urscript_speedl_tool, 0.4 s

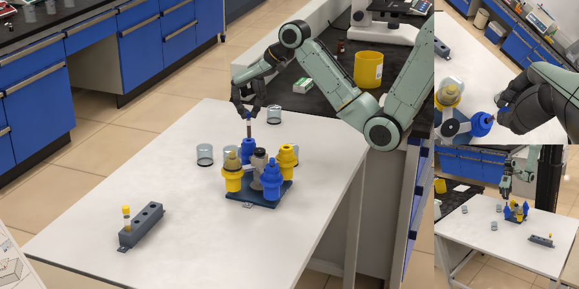R 66 708 1556, 0 100 0, -95 0 32, 5, tips 19 41 148, 31 65 150, 8 66 150, -13 51 67. Base. Camera 1755, -1 46 89, 100 3 0

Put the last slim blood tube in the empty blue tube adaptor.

speedl(in_tool([0.005, 0.001, 0.018, 0.00, 0.00, 0.00]), a=5)
rq_move(255)
set_thumb([0.000, 0.000, 0.000])
set_index([0.000, 0.000, 0.000])
set_middle([0.000, 0.000, 0.000])
set_ring([0.000, 0.000, 0.000])
set_base([0.000, 0.000, 0.000])
